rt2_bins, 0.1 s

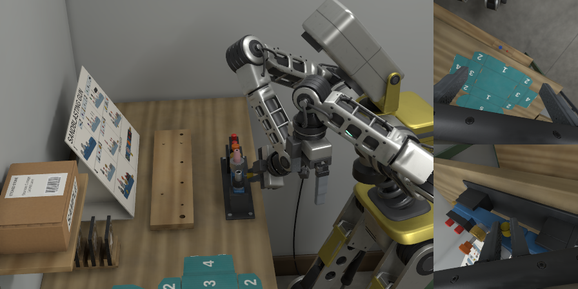R 304 -166 70, 27 -70 -66, 20 71 -67, 14. L 350 270 355, 0 0 -100, 0 100 0, 110. Camera 891 1368 1244, -25 -80 -55, -95 32 -3

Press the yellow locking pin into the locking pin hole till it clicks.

0 130 127 128 128 128 129 239 128 128 128 128 128 128 0
